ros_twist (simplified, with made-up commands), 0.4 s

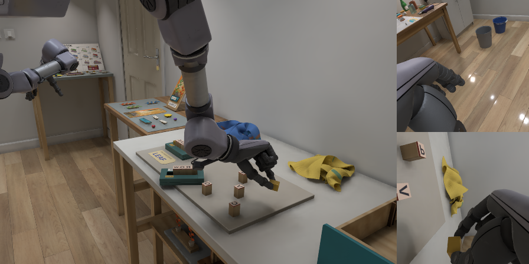R 152 -666 91, 9 -68 -72, 97 -9 21, 6, tips 14 32 124, 22 62 125, 5 45 63, -12 43 56, -28 40 51. L 319 349 175, 29 9 -95, 44 -90 5, 96, tips 15 12 123, 26 -105 124, 5 -106 125, -16 -106 122, -40 -102 103. Base. Camera -553 -830 458, 84 44 -32, 46 -89 0

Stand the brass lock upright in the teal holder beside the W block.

right_twist: {linear: {x: 0.000, y: 0.072, z: 0.000}, angular: {x: 0.35, y: -0.39, z: -0.41}}
right_gripper: {position: 0.000}
right_thumb: {thumb_x: 0.000, thumb_y: 0.000, thumb_z: 0.000}
right_index: {index_x: 0.000, index_y: 0.000, index_z: 0.000}
right_middle: {middle_x: 0.000, middle_y: 0.000, middle_z: 0.000}
right_ring: {ring_x: 0.000, ring_y: 0.000, ring_z: 0.000}
right_little: {little_x: 0.000, little_y: 0.000, little_z: 0.000}
left_twist: {linear: {x: 0.000, y: 0.000, z: 0.000}, angular: {x: 0.00, y: 0.00, z: 0.00}}
left_gripper: {position: 0.096}
left_thumb: {thumb_x: 0.000, thumb_y: 0.000, thumb_z: 0.000}
left_index: {index_x: 0.000, index_y: 0.000, index_z: 0.000}
left_middle: {middle_x: 0.000, middle_y: 0.000, middle_z: 0.000}
left_ring: {ring_x: 0.000, ring_y: 0.000, ring_z: 0.000}
left_little: {little_x: 0.000, little_y: 0.000, little_z: 0.000}
cmd_vel: {linear: {x: 0.000, y: 0.000}, angular: {z: 0.000}}
